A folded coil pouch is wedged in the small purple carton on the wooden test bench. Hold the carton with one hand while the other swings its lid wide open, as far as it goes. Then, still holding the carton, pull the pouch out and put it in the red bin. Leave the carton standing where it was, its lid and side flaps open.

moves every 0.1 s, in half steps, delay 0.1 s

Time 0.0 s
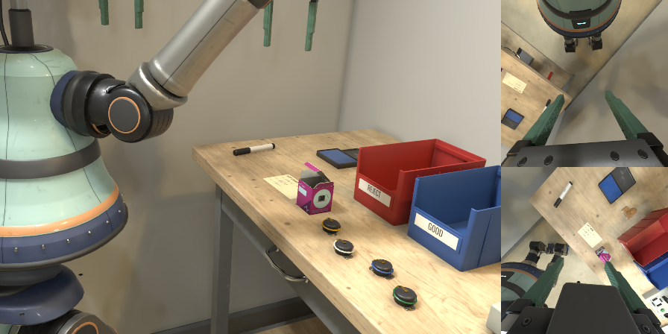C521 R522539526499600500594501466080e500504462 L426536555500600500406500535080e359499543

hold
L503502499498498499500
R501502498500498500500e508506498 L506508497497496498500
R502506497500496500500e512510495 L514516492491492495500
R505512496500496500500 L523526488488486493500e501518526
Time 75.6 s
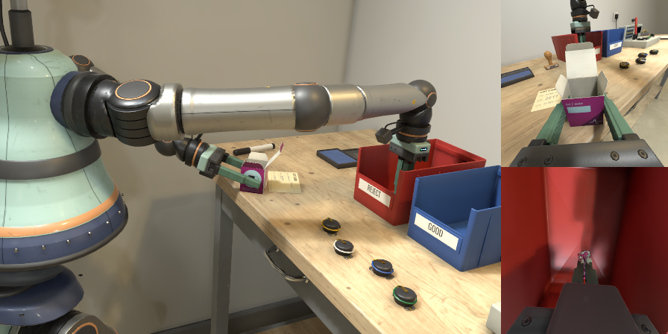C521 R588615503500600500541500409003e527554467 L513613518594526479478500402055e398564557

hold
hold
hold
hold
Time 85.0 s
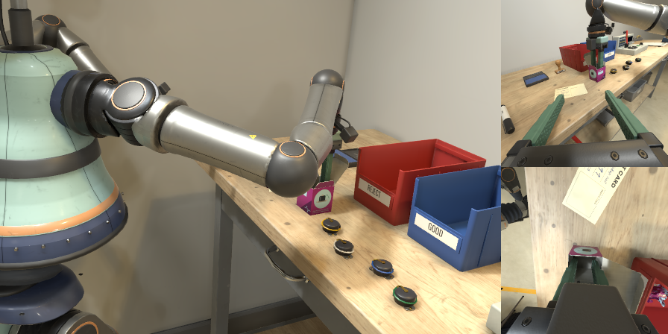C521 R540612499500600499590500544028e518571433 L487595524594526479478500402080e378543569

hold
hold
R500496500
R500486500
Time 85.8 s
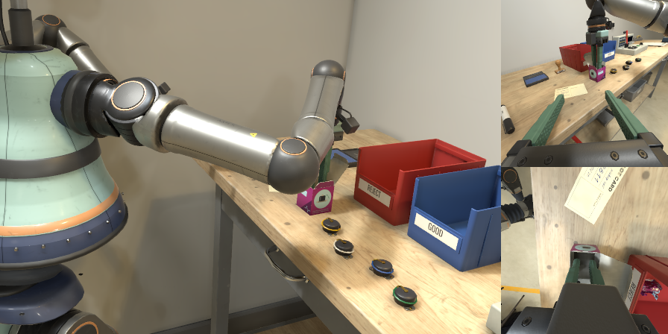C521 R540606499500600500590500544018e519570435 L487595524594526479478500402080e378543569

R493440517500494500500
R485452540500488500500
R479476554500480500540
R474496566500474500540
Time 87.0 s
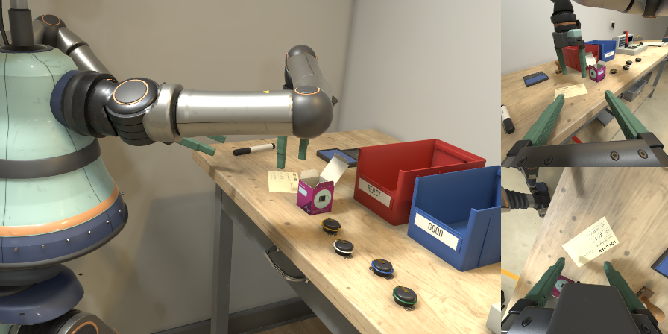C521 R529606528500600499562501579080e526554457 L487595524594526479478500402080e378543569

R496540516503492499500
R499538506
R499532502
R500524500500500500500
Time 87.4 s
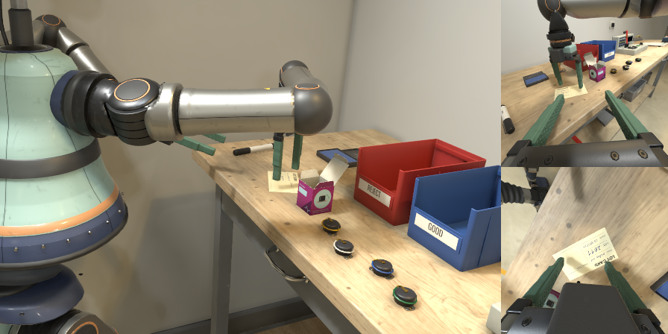C521 R527615532500600500555500583080e526554460 L487595524594526479478500402080e378543569

R500512500
R500504500
hold
hold
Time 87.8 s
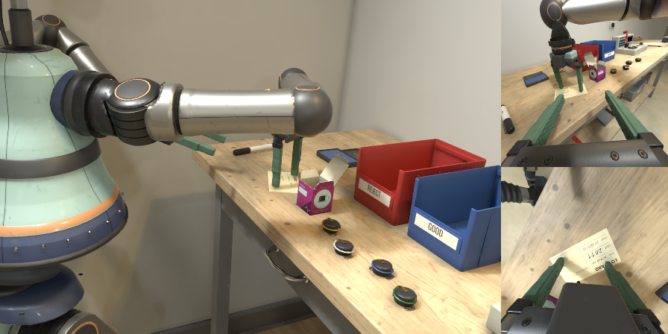C521 R527619532500600500555500583080e527555461 L487595524594526479478500402080e378543569

hold
R500502500
R500504500
R500504500
R501504498
R501504498500496500500
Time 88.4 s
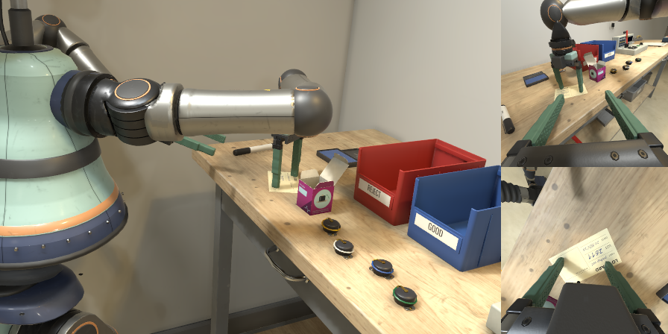C521 R527619532500600500555500583080e527555461 L487595524594526479478500402080e378543569

R500506496500490500500
R501506494500482500500
R504506489500476500500
R508506486500474500500
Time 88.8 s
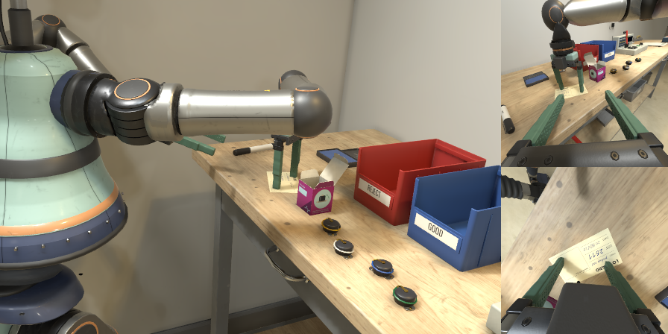C521 R527620531500600500549500587080e527555460 L487595524594526479478500402080e378543569

R508504486500472500500
R507504488500470500500
R506504490501472498500
R505506487501472498500
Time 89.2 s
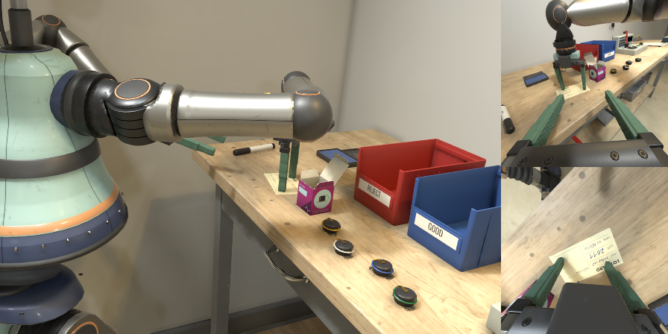C521 R528620529499600500530501595080e526556458 L487595524594526479478500402080e378543569

R507504488500474500500
R506506490498480499500
R505504496500486500500
R502504497
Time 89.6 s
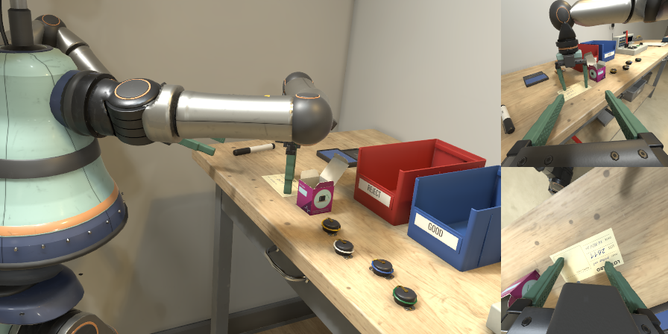C521 R529620527500600499513501599080e526557456 L487595524594526479478500402080e378543569

R502504497500498500500
R501504498
hold
R500500500
R500496500
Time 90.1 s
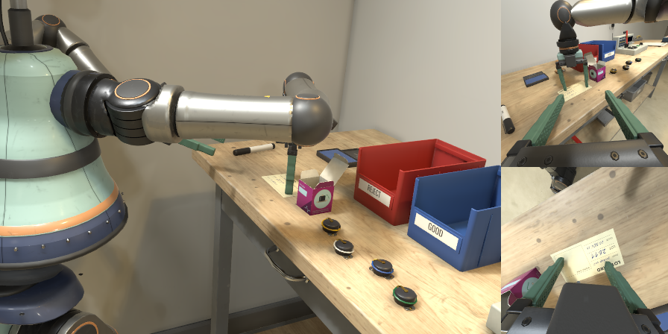C521 R529620526500600499510501600080e526557455 L487595524594526479478500402080e378543569

R502488501
R502470501
R500450500
R498432499
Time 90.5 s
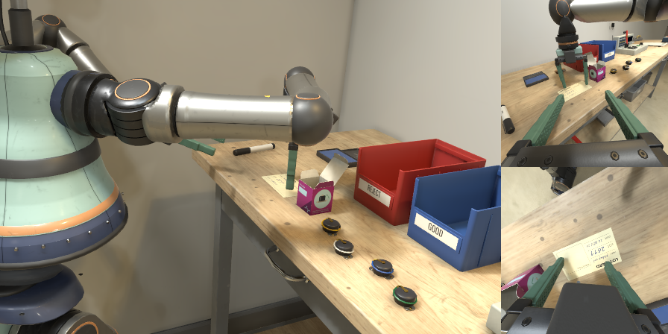C521 R529615526500600499510501600080e526557455 L487595524594526479478500402080e378543569

R498418499
R500408500
R500404500
R500410500
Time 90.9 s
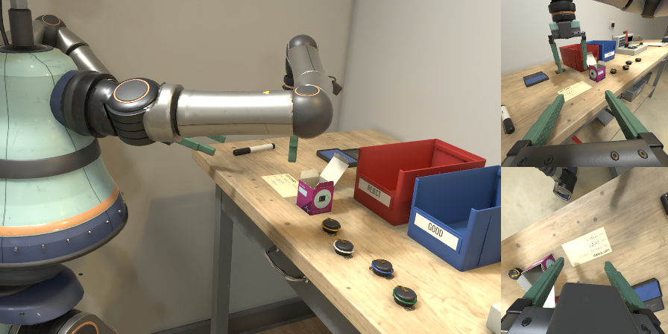C521 R529597526500600500510500600080e526554456 L487595524594526479478500402080e378543569

R498420499
R498442499e498476512
R500466500
R500486500
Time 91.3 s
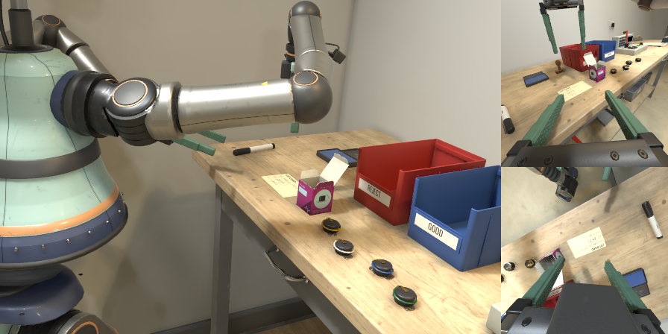C521 R529581526500600500510500600080e526549460 L487595524594526479478500402080e378543569

R500496500
hold
hold
hold
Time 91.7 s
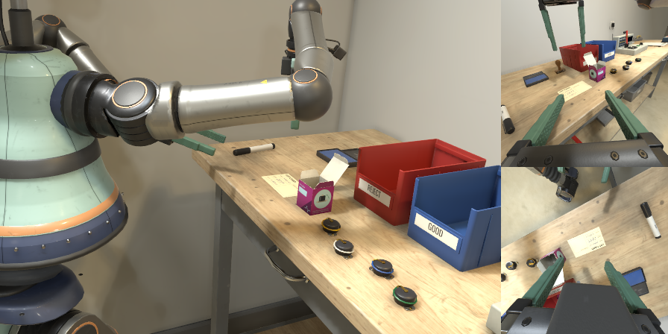C521 R529580526500600499510501600080e526548461 L487595524594526479478500402080e378543569

hold
hold
hold
hold
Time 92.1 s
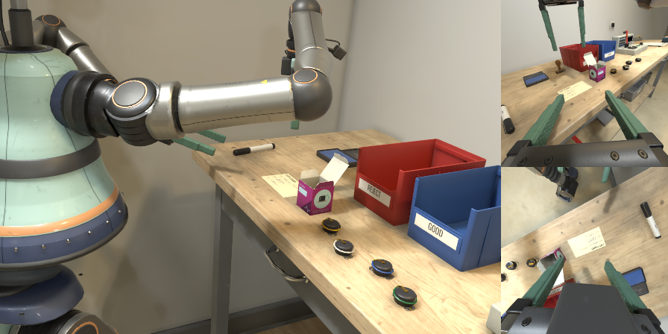C521 R529580526500600499510501600080e526548461 L487595524594526479478500402080e378543569

done
